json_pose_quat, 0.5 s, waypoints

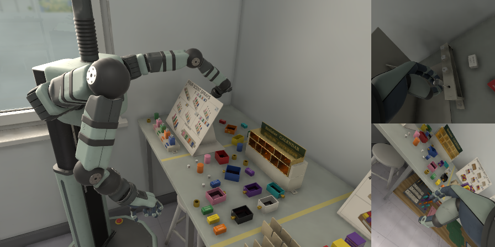R 384 -238 100, 0 -1 -100, 74 68 -1, 48, tips 13 9 105, 20 69 105, 6 70 105, -8 33 55. L 347 613 110, 0 0 -100, 96 -26 0, 11, tips 13 -27 104, 20 -52 105, 5 -49 104, -8 -34 52. Base. Camera 678 -715 708, -30 84 -46, 94 35 2
{"right": {"position": [0.384, -0.238, 0.100], "rotation": [0.000, -0.403, -0.915, 0.004], "gripper": 0.048, "thumb": [0.013, 0.009, 0.105], "index": [0.020, 0.069, 0.105], "middle": [0.006, 0.070, 0.105], "ring": [-0.008, 0.033, 0.055]}, "left": {"position": [0.347, 0.613, 0.110], "rotation": [0.001, -0.795, -0.607, 0.000], "gripper": 0.011, "thumb": [0.013, -0.027, 0.104], "index": [0.020, -0.052, 0.105], "middle": [0.005, -0.049, 0.104], "ring": [-0.008, -0.034, 0.052]}, "base": [0.000, 0.000, 0.000]}

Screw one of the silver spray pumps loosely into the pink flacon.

{"right": {"position": [0.383, -0.238, 0.100], "rotation": [0.001, -0.403, -0.915, 0.003], "index": [0.020, 0.068, 0.105], "ring": [-0.008, 0.034, 0.055]}, "left": {"position": [0.346, 0.612, 0.145], "gripper": 0.000, "thumb": [0.014, -0.036, 0.101], "index": [0.018, -0.043, 0.103], "middle": [0.005, -0.046, 0.103], "ring": [-0.008, -0.035, 0.048]}, "base": [0.000, 0.000, -0.001]}
